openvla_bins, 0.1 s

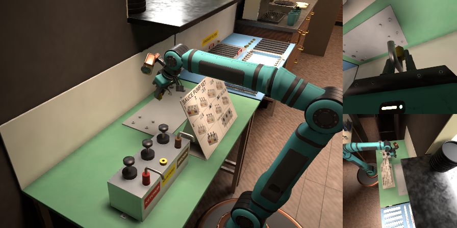R -54 -89 1260, -35 58 73, -67 40 -63, 24. Base. Camera 1666, 3 -84 -54

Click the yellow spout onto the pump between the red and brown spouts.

129 137 112 129 126 127 0 128 128 128
